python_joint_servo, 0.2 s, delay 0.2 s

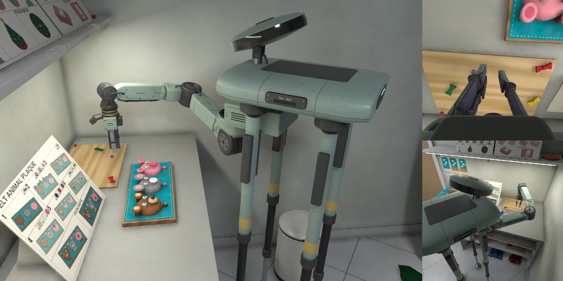R joints 32 102 -82 91 -77 98 19, 743 141 92, -1 0 -100, -67 75 1, 24. Torso joints 602. Base. Camera -307 1060 752, 47 -77 -43, -85 -52 1
arm.servo_j([0.550, 1.785, -1.429, 1.586, -1.342, 1.711, 0.338])
arm.gripper.move(0.024)
torso.move(0.602)
base.move(0.000, 0.000, 0.000)

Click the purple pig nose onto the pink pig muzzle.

arm.servo_j([0.523, 1.742, -1.489, 1.426, -1.412, 1.676, 0.189])
